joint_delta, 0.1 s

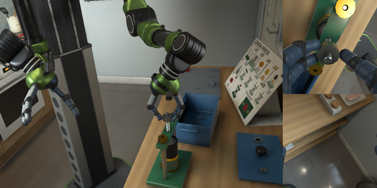R joints 34 -11 135 41 -105 53, 455 -356 333, 67 -24 -71, 1 -95 32, 126, tips 0 -75 146, 12 74 147, -12 74 147. L joints -21 42 52 39 -108 73, 613 -58 237, 0 -1 -100, -71 -70 1, 27, tips 0 22 144, 12 -22 146, -12 -22 146. Torso joints 827. Base. Camera 1101 -580 707, -67 58 -47, 69 72 -9

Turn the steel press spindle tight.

R500500501500500500500i500500500m500500500 L506443603521606700496t500499500i500503499m500502499 B500500500
